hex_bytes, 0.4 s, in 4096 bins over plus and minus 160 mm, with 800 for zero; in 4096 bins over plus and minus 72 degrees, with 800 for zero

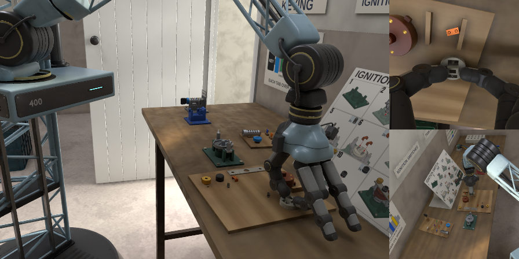R 212 355 586, -1 100 0, 46 1 -89, 16, tips 0 -21 158, 30 125 157, 0 18 159, -30 125 157. Camera 376, 1 33 94, 100 -3 0

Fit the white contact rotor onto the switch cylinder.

8047FB7DE800800800EC18008008008008008008007BD803800800800
